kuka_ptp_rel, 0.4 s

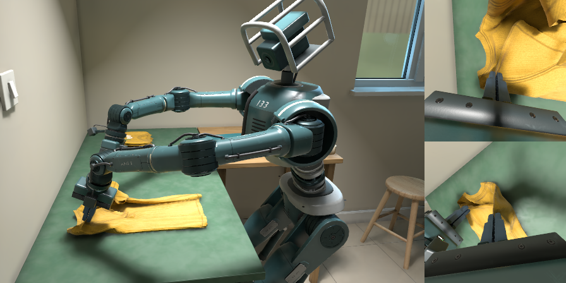R joints 86 16 -87 67 85 -69 61, 611 -22 119, 25 27 -93, -14 -94 -31, 2. L joints 89 21 -107 61 95 -52 -60, 651 108 47, 32 -22 -92, -92 14 -36, 2. Torso joints 314. Base. Camera 436 1079 616, -15 -93 -33, -99 15 3

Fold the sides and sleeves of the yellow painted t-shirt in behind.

R: GRIP(2.9)
L: PTP_REL {A1 2.11, A2 1.27, A3 -1.67, A4 3.15, A5 -4.35, A6 1.03, A7 4.69}
L: GRIP(3.2)
